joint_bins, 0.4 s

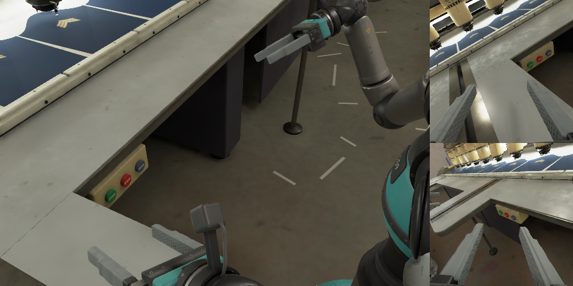R joints 16 35 28 125 -86 89 0, 387 -197 954, 56 77 -31, 67 -64 -39, 57. L joints -14 39 50 140 -106 72 -23, 369 314 926, 89 -27 -36, -38 -88 -29, 80. Torso joints 77. Camera 133 521 1341, 36 -68 -64, -88 -47 0

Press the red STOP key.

125 111 66 156 49 107 148 0 128 128 128 128 128 128 128 255 128
